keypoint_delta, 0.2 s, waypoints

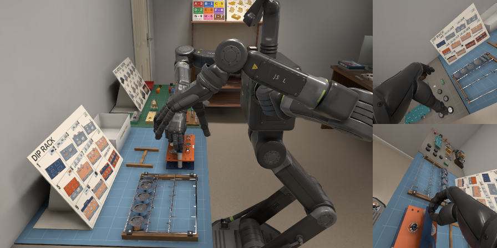R -27 578 1045, 0 100 1, -28 0 -96, 10, tips 13 33 125, 27 58 125, 9 60 125, -10 42 62, -21 41 56. L -7 317 648, 0 100 0, 100 0 -4, 96, tips 15 12 123, 21 -106 124, 4 -106 125, -13 -107 122, -28 -104 102. Base. Camera 687, 0 42 91, 100 0 0

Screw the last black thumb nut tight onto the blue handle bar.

R500500500497501490503501510t508511496i495497498m497492498r500500500l501500499 L499500500502500499502501499 B500500500
